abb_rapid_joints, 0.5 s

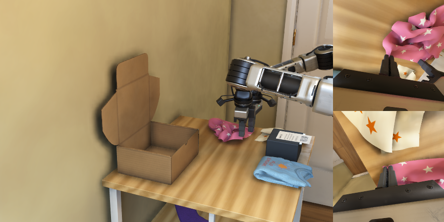R joints 88 24 -109 70 -85 70 -147, 534 -143 14, 0 1 -100, -22 97 0, 3. L joints 97 10 -115 78 103 -61 87, 492 -2 51, 5 -12 -99, 39 -91 14, 2. Torso joints 359. Base. Camera -257 1237 652, 64 -69 -34, -74 -68 0
T_ROB_R: MoveAbsJ [88.0,23.8,-109.4,70.1,-84.5,70.2,-147.1], vmax, fine, tool0;
T_ROB_R: g_MoveTo 2.6;
T_ROB_L: MoveAbsJ [96.6,10.2,-114.7,77.7,102.6,-60.9,86.6], vmax, fine, tool0;
T_ROB_L: g_MoveTo 2.5;
Set_torso [359.3];
Set_base [0.0,0.0,0.0];

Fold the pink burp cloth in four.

T_ROB_R: MoveAbsJ [89.1,23.9,-108.8,71.1,-83.9,71.3,-147.0], vmax, fine, tool0;
T_ROB_R: g_MoveTo 0.0;
T_ROB_L: MoveAbsJ [97.6,11.5,-114.3,79.1,102.8,-61.5,86.6], vmax, fine, tool0;
T_ROB_L: g_MoveTo 0.7;
Set_base [0.0,0.1,0.0];
